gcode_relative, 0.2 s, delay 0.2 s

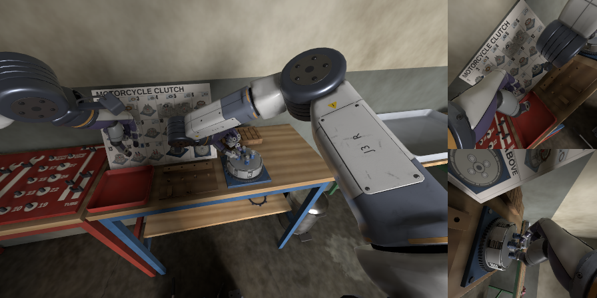R 537 -136 933, -32 -69 -65, 87 -48 8, 11, tips 14 28 124, 15 65 125, 7 44 67, -10 42 58, -22 41 54. L 497 176 1033, 0 0 -100, -97 26 0, 11, tips 15 -28 124, 15 -66 126, 7 -43 74, -10 -40 66, -22 -39 59. Base. Camera 133 -15 1308, 75 -13 -65, -18 -98 0

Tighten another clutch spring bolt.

T1 G91 G1 X0.0 Y0.0 Z0.0 A0.0 B0.0 C0.0 S9.5
T1 M100 (middle) -0.1 -0.2 1.5
T1 M100 (ring) 0.1 -0.4 2.6
T1 M100 (little) -0.1 0.1 1.3
T2 G91 G1 X0.0 Y0.0 Z0.0 A0.0 B0.0 C0.0 S11.5
